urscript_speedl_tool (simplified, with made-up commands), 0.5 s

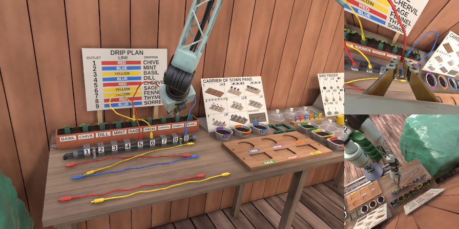R 33 428 1066, -1 67 74, 90 -32 30, 11. Base. Camera 602, 2 38 92, 100 -6 0

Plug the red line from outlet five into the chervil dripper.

speedl(in_tool([0.057, -0.036, 0.103, 0.33, 0.00, 0.46]), a=5)
rq_move(255)
set_base([0.000, 0.000, 0.000])
